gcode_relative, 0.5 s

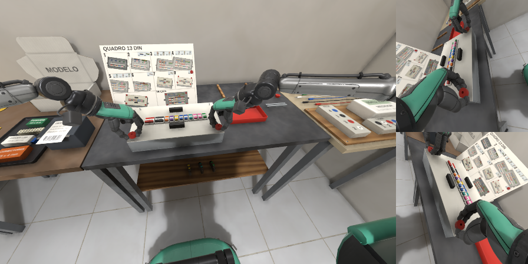R 497 -158 79, -1 0 -100, 75 66 -1, 19, tips 14 30 124, 23 64 125, 6 64 124, -10 43 56, -22 42 51. L 496 164 79, -1 1 -100, -44 90 1, 20, tips 17 -30 124, 23 -64 125, 6 -65 124, -10 -43 56, -22 -42 51. Base. Head -9 38. Camera 143 -13 426, 69 -12 -72, -15 -99 2

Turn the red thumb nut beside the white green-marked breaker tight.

T1 G91 G1 X0.0 Y0.3 Z0.0 A-0.1 B0.0 C-50.5 S4.4
T2 G91 G1 X-0.4 Y0.5 Z-0.1 A-0.3 B-0.1 C-54.3 S4.8
T2 M100 (thumb) -0.9 0.3 -0.1
T2 M100 (middle) 0.0 1.1 -1.0
